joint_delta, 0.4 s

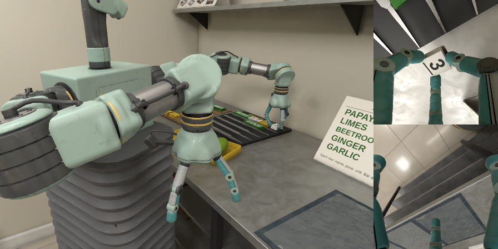R joints 100 31 -82 110 -120 123 129, 439 -110 189, 0 0 -100, 0 100 0, 142, tips 0 -82 147, 71 41 147, -71 41 147. L joints -47 99 36 68 -111 98 19, 369 684 77, 0 0 -100, 41 91 0, 37, tips 0 24 146, 24 -14 146, -23 -14 146. Torso joints 343. Base. Camera 695 -505 523, -54 76 -36, 82 58 0

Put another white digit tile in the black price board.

L451491496494545428515485t500494498i488504496m512505496 B500500500
